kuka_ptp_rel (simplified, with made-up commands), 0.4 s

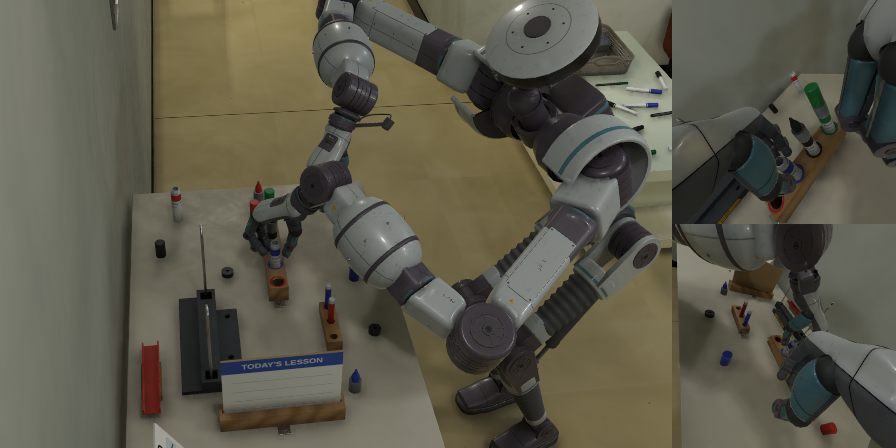R joints 146 62 -103 138 -110 63 -124, 589 -130 132, 1 0 -100, 89 45 1, 32, tips 21 32 153, 33 84 154, 9 85 154. L joints 105 29 -61 108 58 -80 30, 747 -54 92, 0 0 -100, -77 63 0, 31, tips 21 -32 154, 34 -83 155, 9 -83 155. Torso joints 287. Base. Camera 1307 1384 1384, -35 -70 -62, -91 41 4

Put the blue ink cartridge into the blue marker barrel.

L: PTP_REL {A1 2.02, A2 -0.46, A3 1.40, A4 -0.20, A5 1.98, A6 -2.14, A7 -0.04}
L: GRIP(33.9)
L: SET_middle({middle_x 0.0, middle_y -1.4, middle_z 0.0})
